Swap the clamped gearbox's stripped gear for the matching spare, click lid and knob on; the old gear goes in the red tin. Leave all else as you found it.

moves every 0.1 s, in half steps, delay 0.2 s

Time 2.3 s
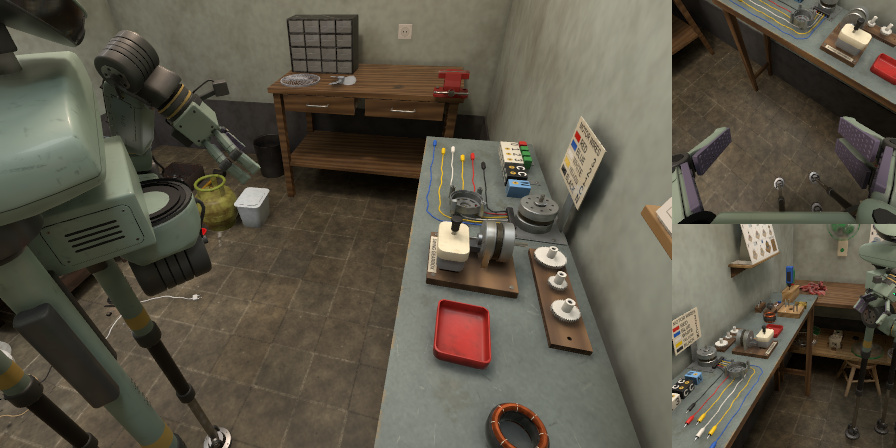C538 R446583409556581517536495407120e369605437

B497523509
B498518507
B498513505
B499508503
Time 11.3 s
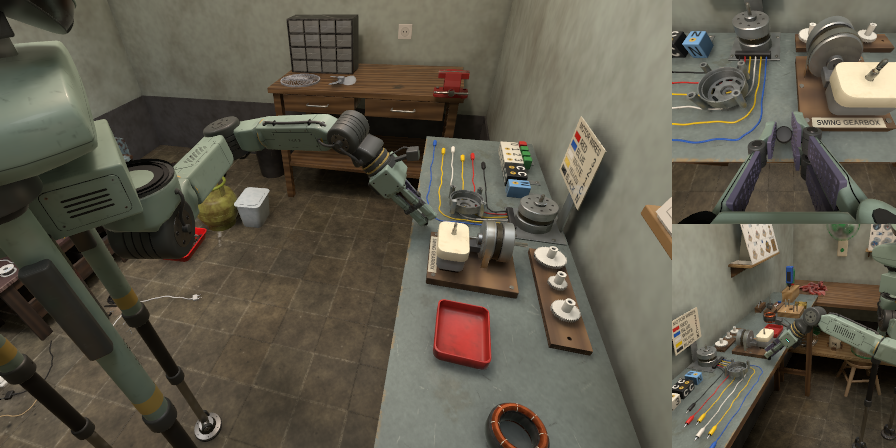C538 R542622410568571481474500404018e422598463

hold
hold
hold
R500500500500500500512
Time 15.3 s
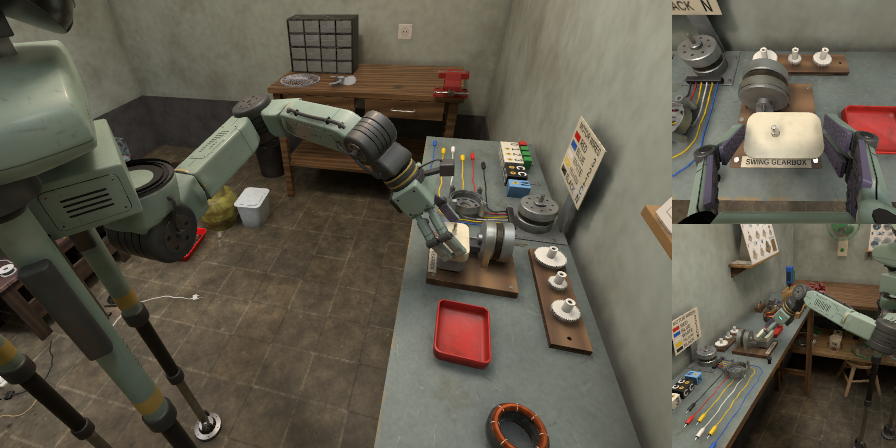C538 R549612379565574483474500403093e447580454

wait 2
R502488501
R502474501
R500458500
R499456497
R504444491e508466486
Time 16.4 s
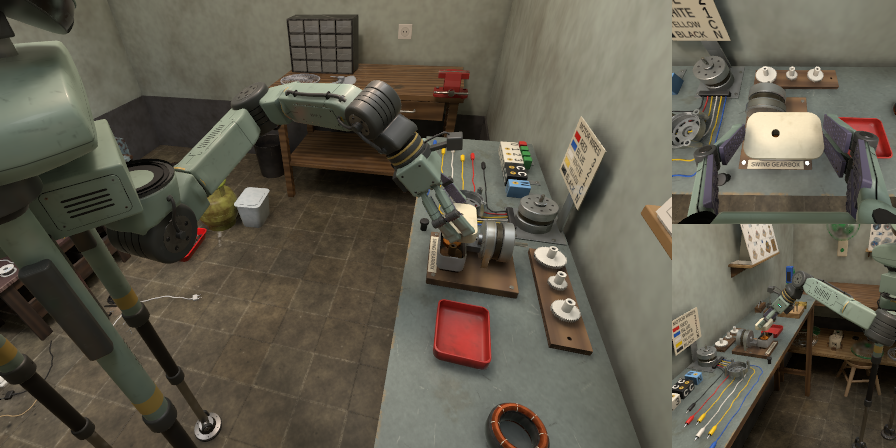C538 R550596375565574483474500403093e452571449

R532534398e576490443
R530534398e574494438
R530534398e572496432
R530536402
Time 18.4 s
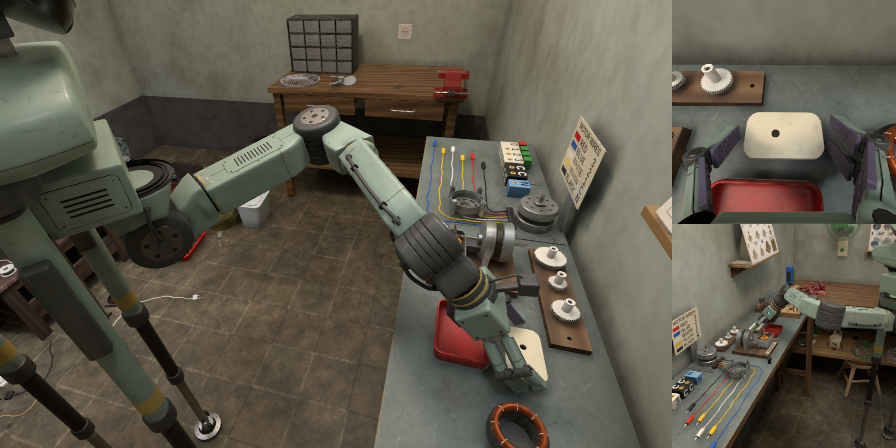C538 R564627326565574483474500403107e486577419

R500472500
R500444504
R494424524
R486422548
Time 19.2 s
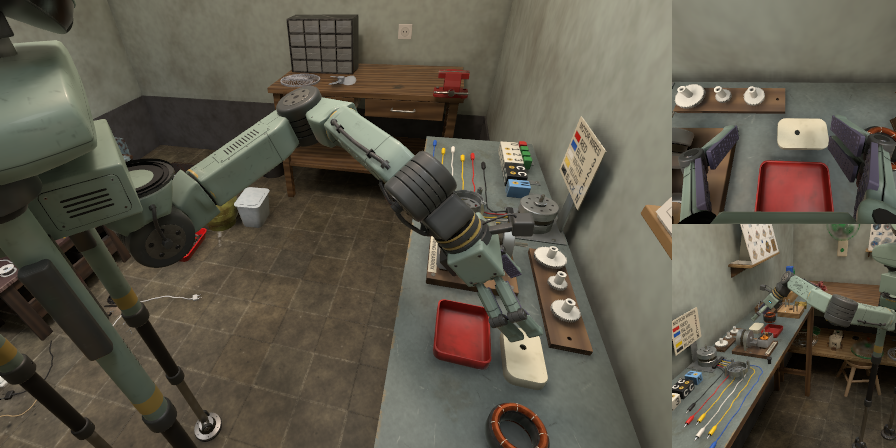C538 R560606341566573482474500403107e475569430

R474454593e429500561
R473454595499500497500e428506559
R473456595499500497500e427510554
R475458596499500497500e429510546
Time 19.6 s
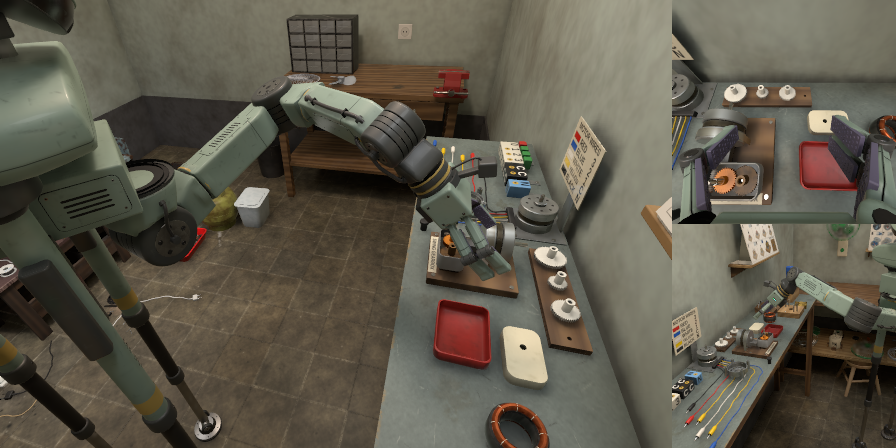C538 R555596361568571482474500403107e459569443

R476472588e435516540
R481492572501500498500e447522534
R489516543e467522523
R496530516e486518512
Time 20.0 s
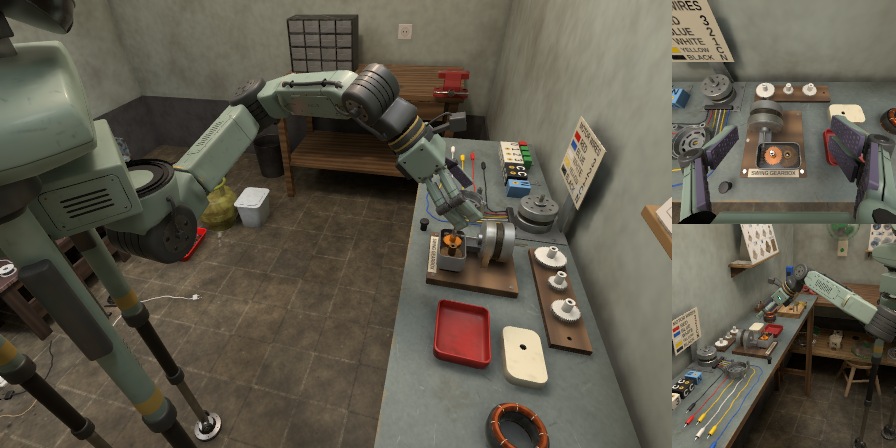C538 R550590380569570481473500404107e446572453

R500522504
R502508501
hold
hold
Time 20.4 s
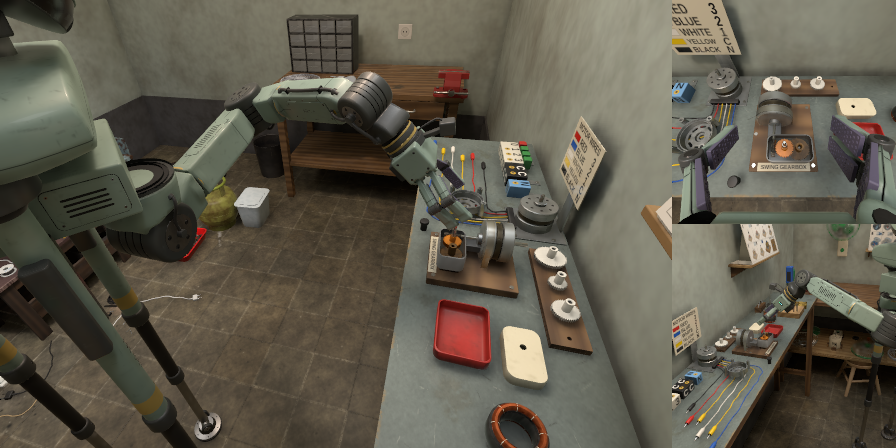C538 R549594382569570481474501404107e444575454

hold
R498508499498500499460
R498516499498500499460
R500518500500500500460
R500518500500500500460
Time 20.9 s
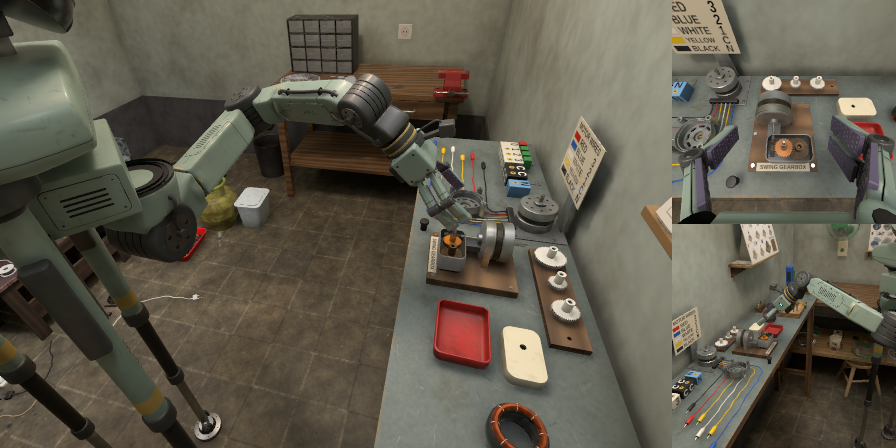C538 R549596382570569481474500404103e444576454

R500518500500500500460
R500520500500500500460
R500520500500500500460
R498518499500500500460
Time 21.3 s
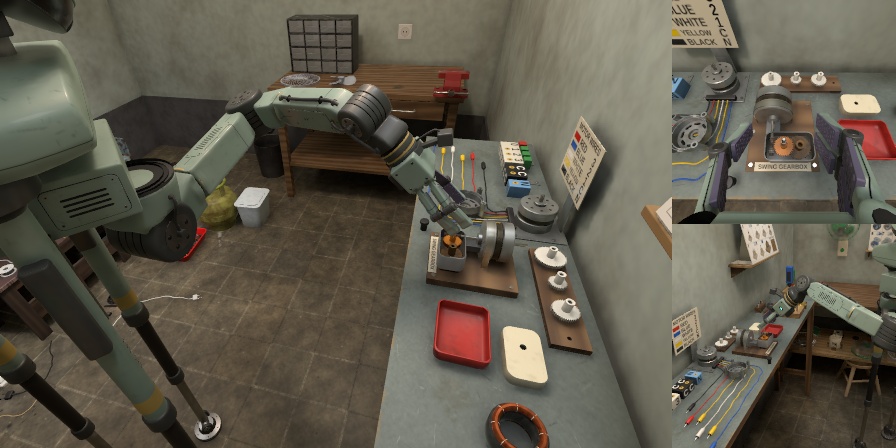C538 R549600382570569481474500404069e444578455

R498518499500500500460
R500518500500500500466
R502518501
R500518500e497502501
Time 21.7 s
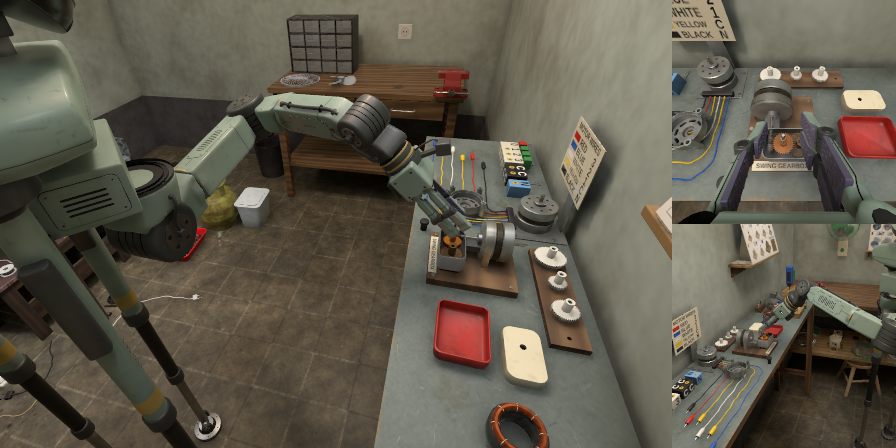C538 R549604382570569481474500404032e444580456

R500518500
R500514500
R500508500
hold
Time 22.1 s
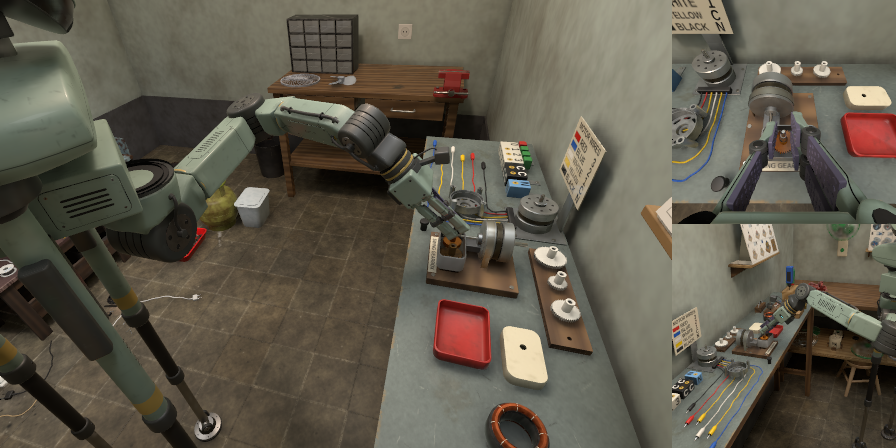C538 R549608382570569481474500404017e443581456

hold
R500500500500500500483
hold
hold
hold
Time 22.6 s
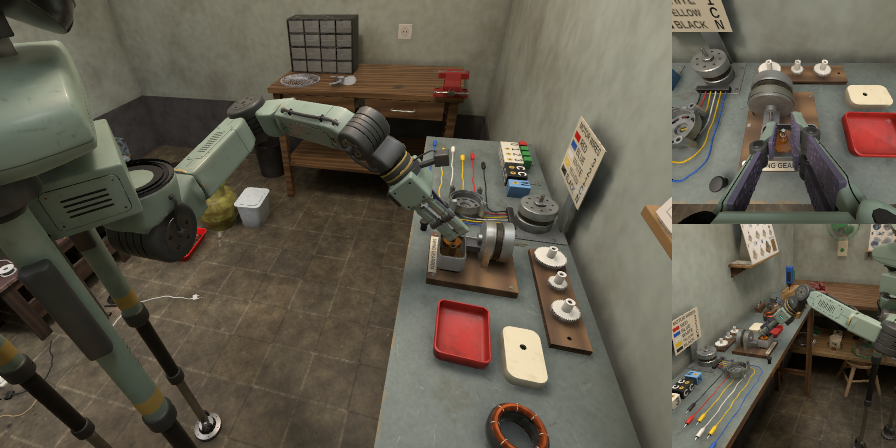C538 R549608382570569481474500404012e443582456

hold
hold
hold
hold
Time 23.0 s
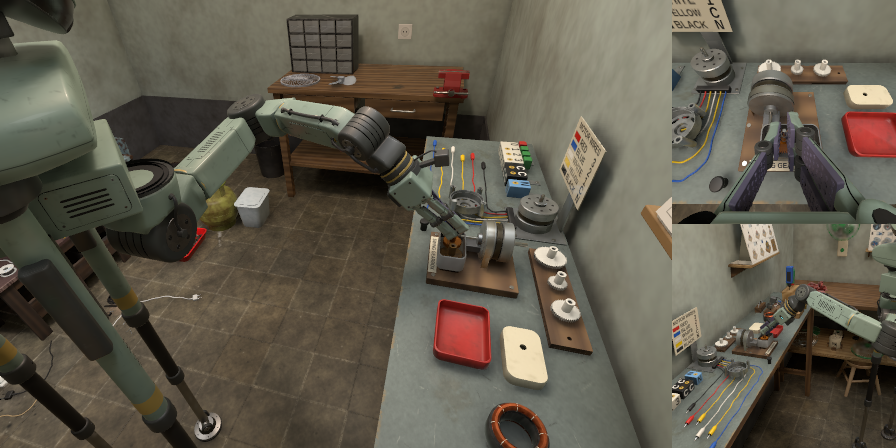C538 R549608381570569481474500404007e443582456

hold
hold
R500486500
R500470500
R500446500
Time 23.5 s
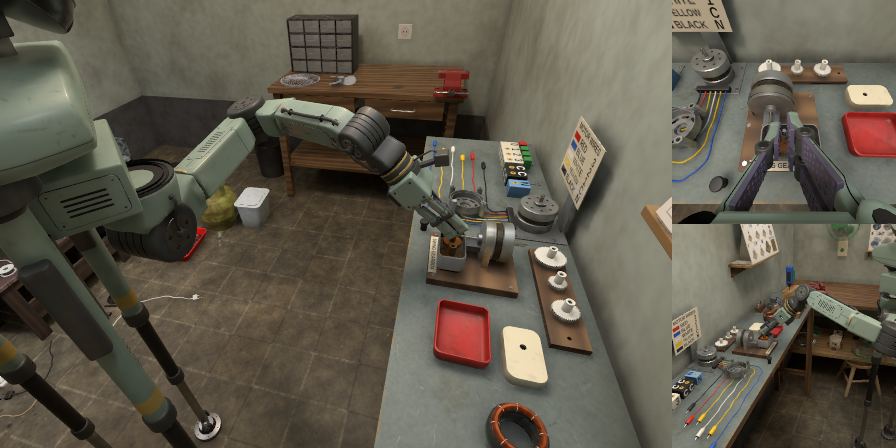C538 R549608381570569481474500404007e443581456

R501424498
R505410483e518448477
R512416462e531440467
R520456432e549454460
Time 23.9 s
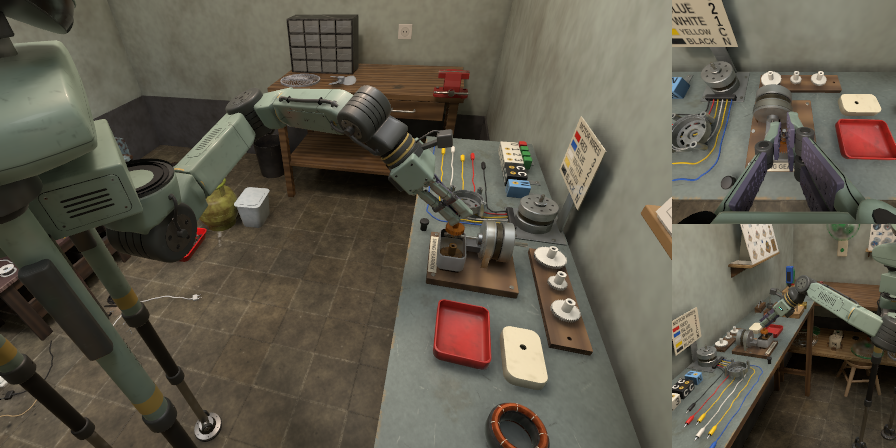C538 R549594381569569481474500404007e445574453

R528500408e566468452
R533532401e568482451
R531542400e579508451
R529546399e587530448
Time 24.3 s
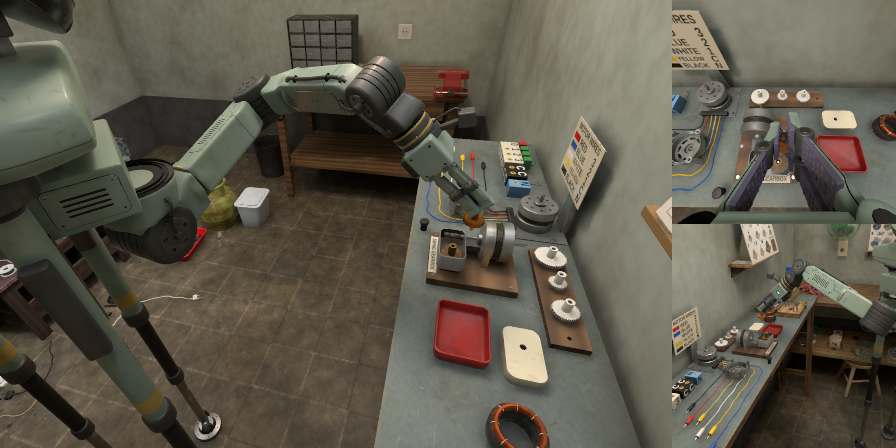C538 R554588365569570481474500404007e457566443

R531550400
R529548404
R527546405
R521552424
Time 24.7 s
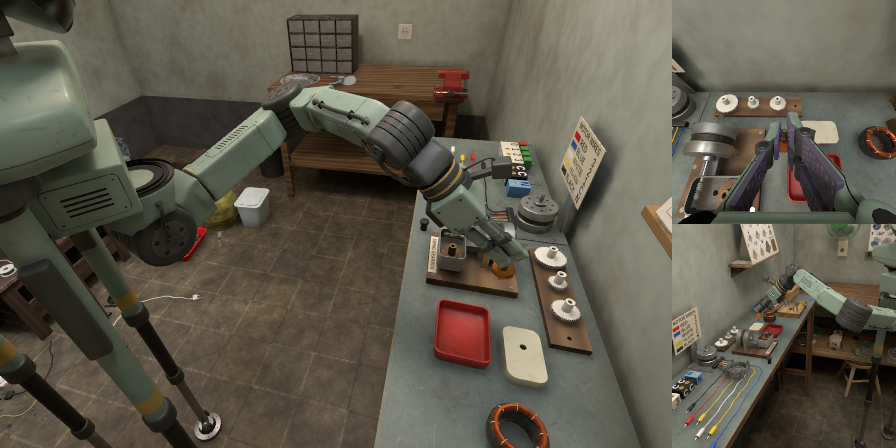C538 R560598344569570481474500404007e475570431

R515556448
R508550475e518518484
R503538493e506512496
R500528500
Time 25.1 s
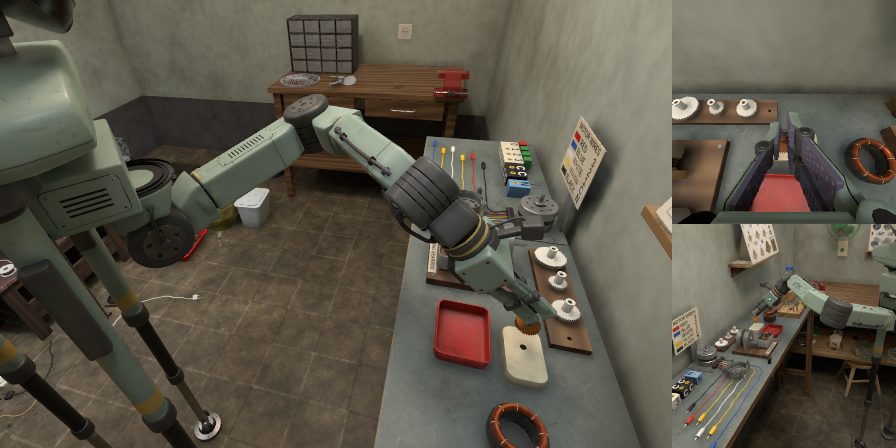C538 R565609329569569481474500404007e483574422

R498518499
R500512500
R500504500
hold
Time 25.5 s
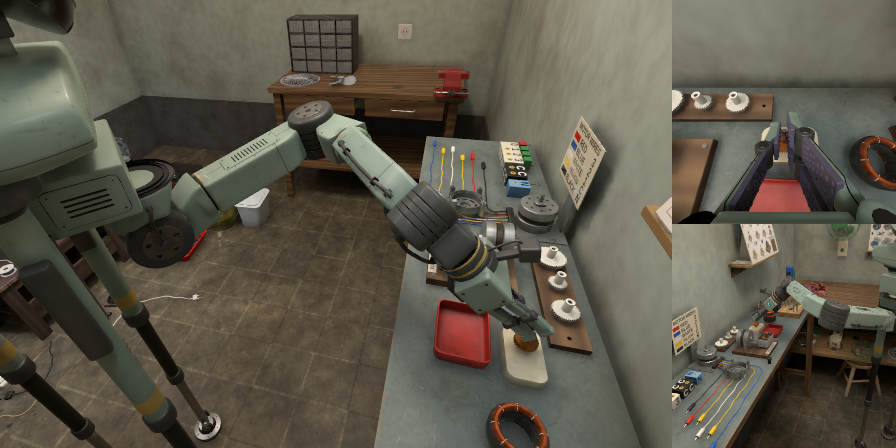C538 R565614329570569481474500404007e483576422

hold
hold
R499500502500500500513
hold
R500500500
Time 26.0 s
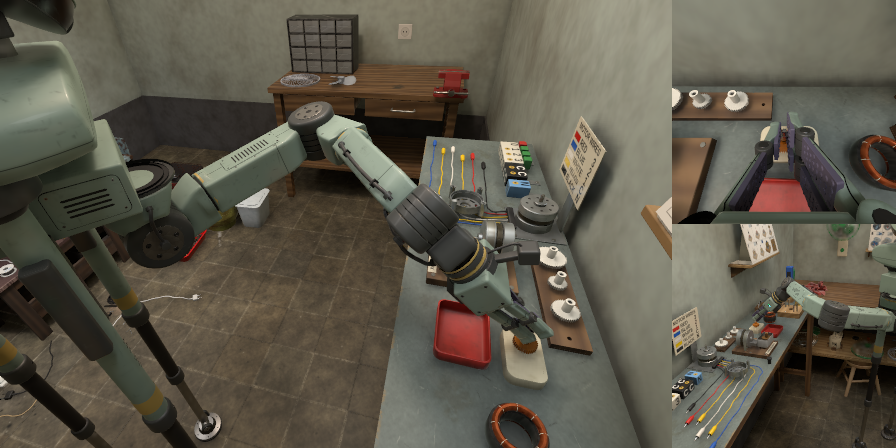C538 R565614329570569481474500404007e483576422

hold
hold
hold
hold
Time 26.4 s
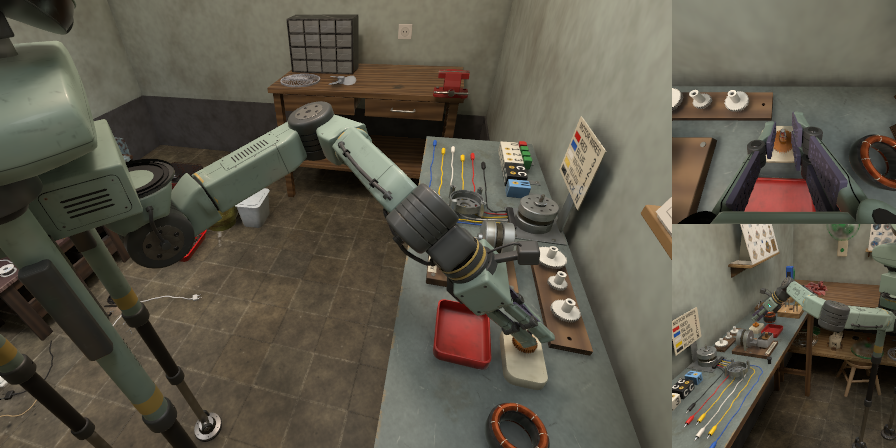C538 R565614329570569481474500404020e483576422

hold
R500472500
R498444504
R491428522500502500500
R483428545501506503500
R474452573501510503500e447488560
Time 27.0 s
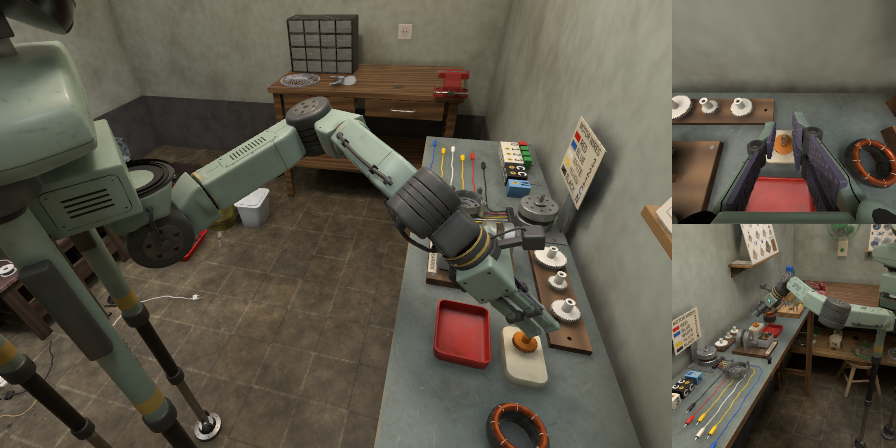C538 R564605331570569481473500404020e481572423

R465478594501512503500e432508580
R462496601501514503500e426524584
R463498604501514503500e424534579
R462498601499514502500e420536571
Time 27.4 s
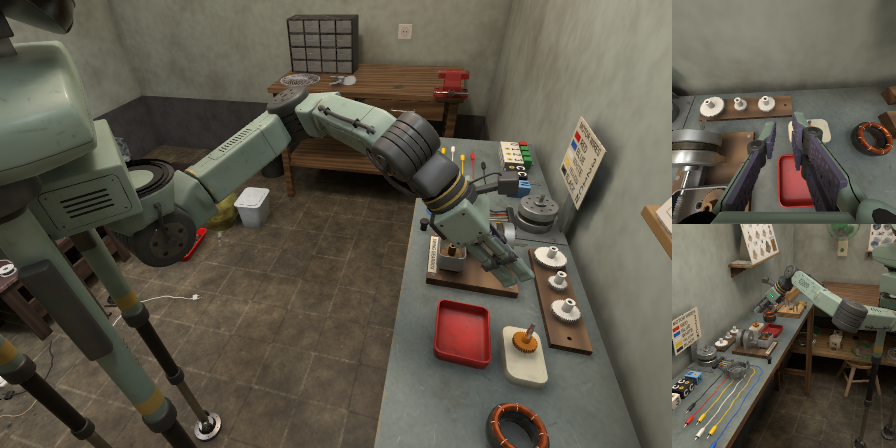C538 R557598349566571475465500406020e468573438

R463500599501514503500
R467514588501512503500
R474532567501508503500
R486542540501504503500
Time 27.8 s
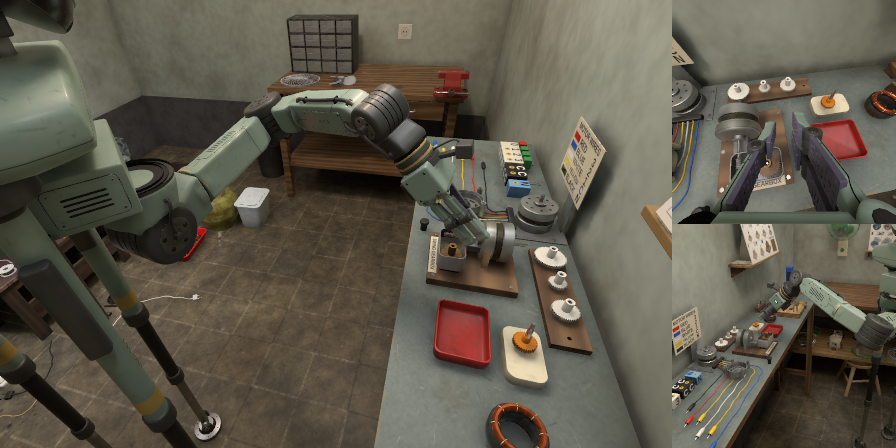C538 R549598370563571469456500410020e452581452

R496540516e485522511
R499526502e494508504
R500510500500500500500e497500501
hold
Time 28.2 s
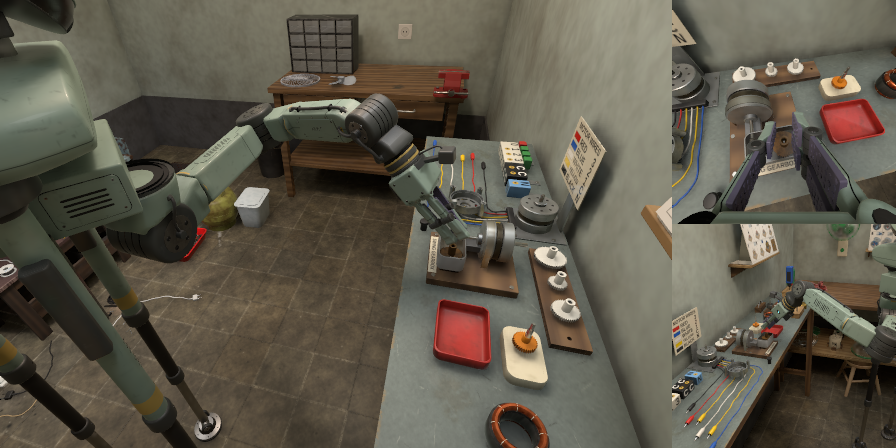C538 R547606375562572468454500411020e447587455

hold
hold
R500510500
R500520500
R500522500
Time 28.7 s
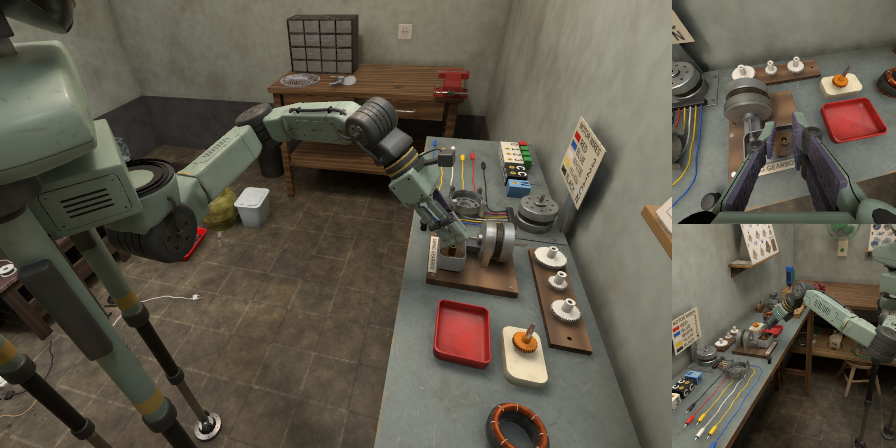C538 R548606375562572468454500411020e447587455

R500520500
R501518498
R501514498
R500508500
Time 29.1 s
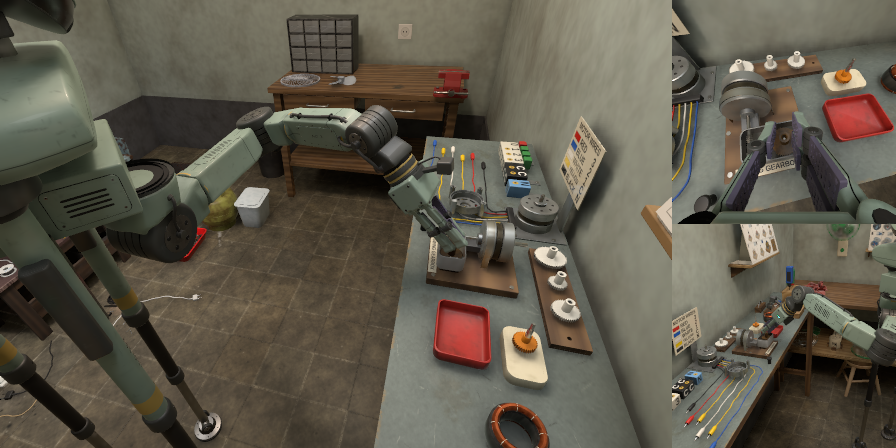C538 R547610375562572468454500411020e447590456

hold
hold
hold
R500500500500500500480
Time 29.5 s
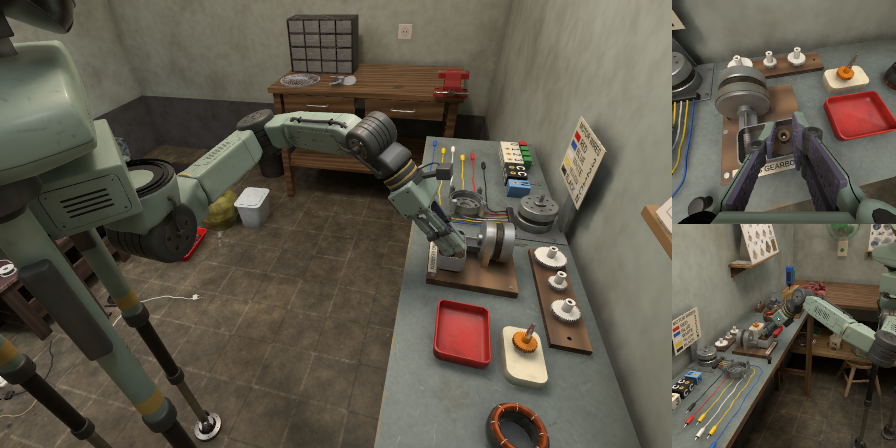C538 R548612375562572468454500411020e447591456

hold
hold
hold
hold
hold
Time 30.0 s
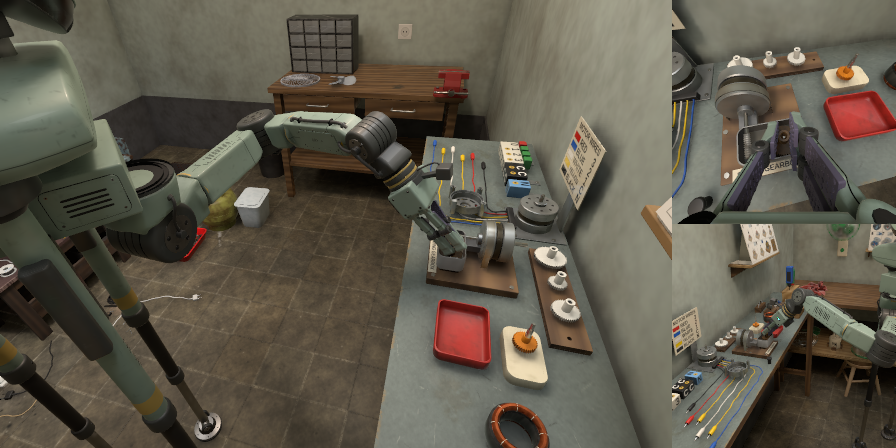C538 R548612375562572468454500411013e447591456

hold
hold
hold
hold
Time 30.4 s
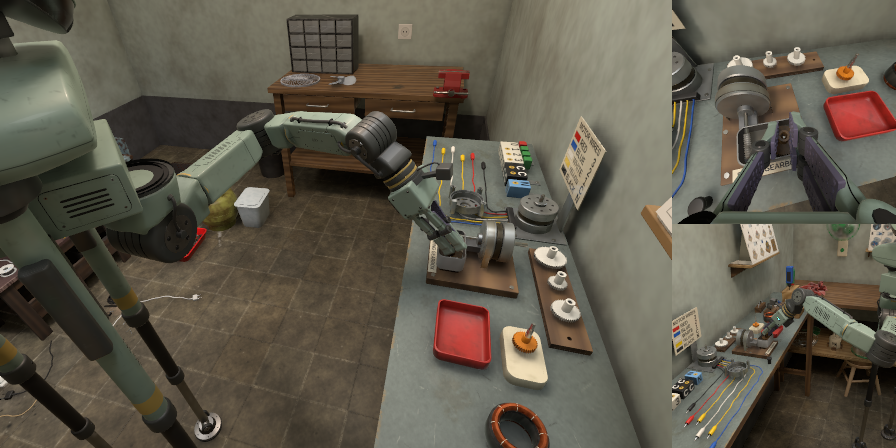C538 R548612375562572468454500411012e447591456

R500488500
R500472500
R501452498
R500442489e511462489
R495450459500494500500e524448480
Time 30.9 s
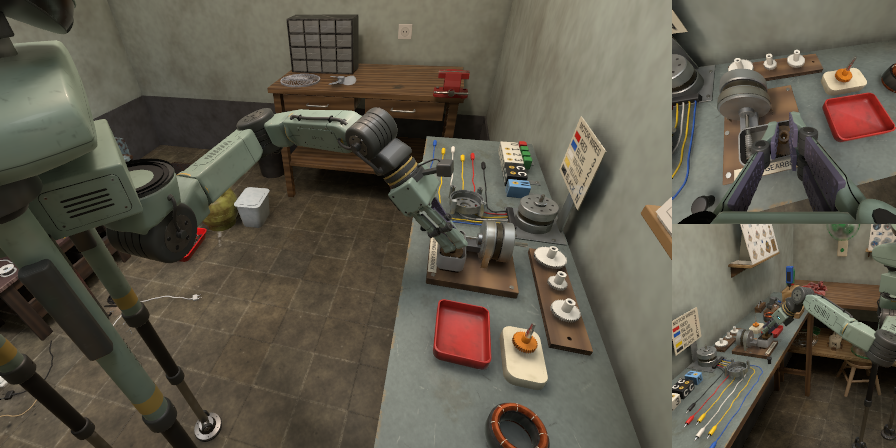C538 R548608375562572468454500411012e448588455

R492462427499488497500e537442470
R491484407499484497500
R492500401499484497500
R490508400499484497500
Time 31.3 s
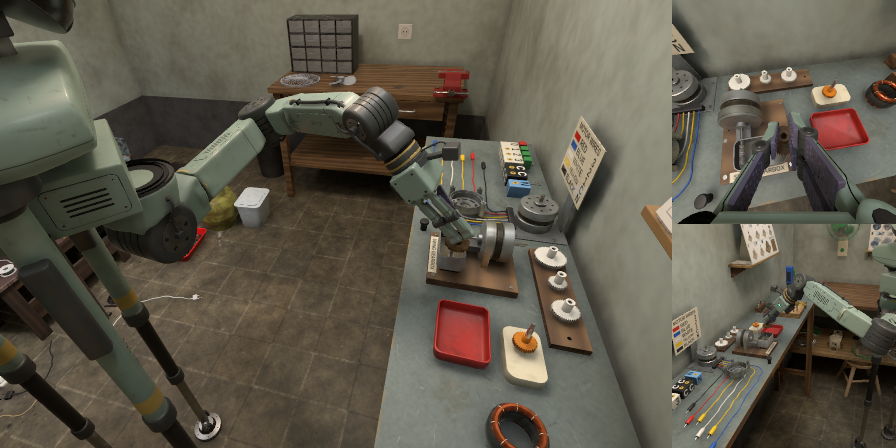C538 R546598364564571472460500409012e455577449

R489512402499484497500
R492526421499488497500
R494544443499492497500e538490462
R495546470498496499500
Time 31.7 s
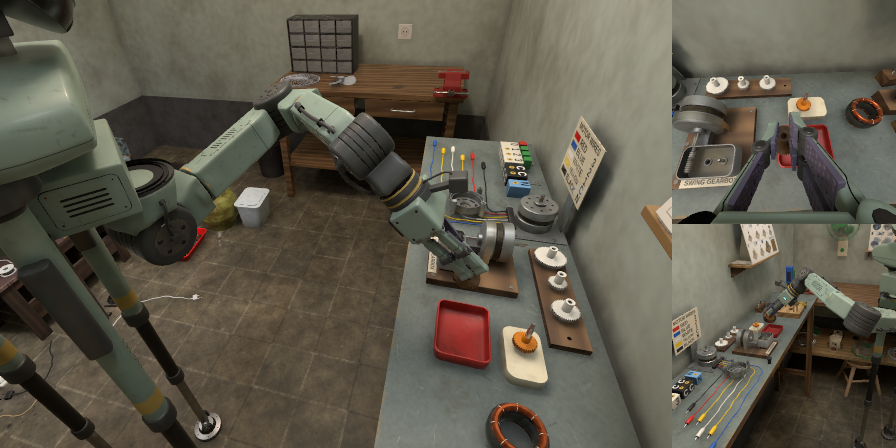C538 R544600343568570479471500404012e468569437

R498536490
R498522499
hold
hold
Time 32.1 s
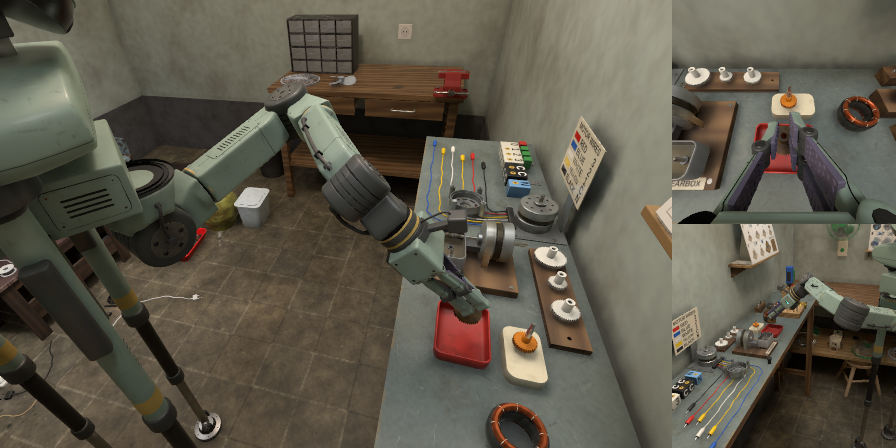C538 R544609337569570481473500404012e471571434

hold
R502500501
hold
hold
hold
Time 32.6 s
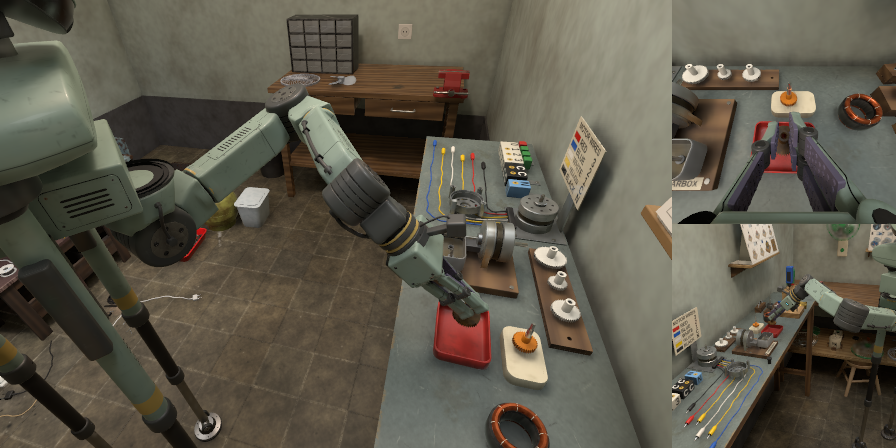C538 R544610338569570481473500404012e471571434

R498520499
R496542498
R499550497
R499546497
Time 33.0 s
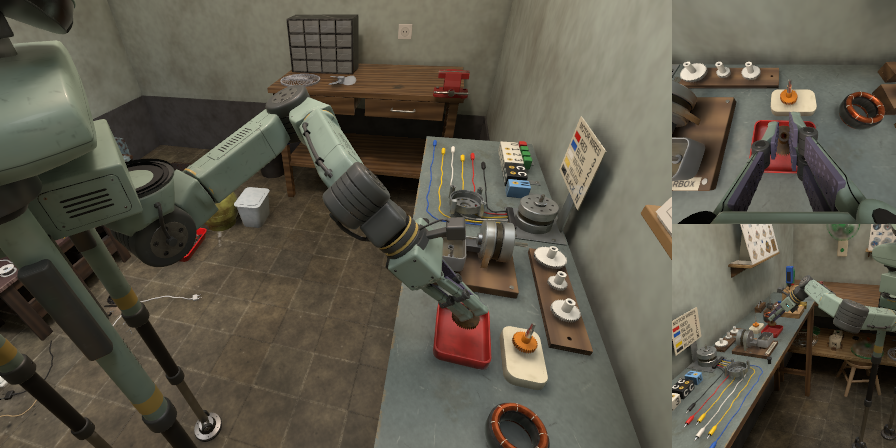C538 R543614337569570481473500404012e472573435

R498534499
R499524502
R500512500
R500504500
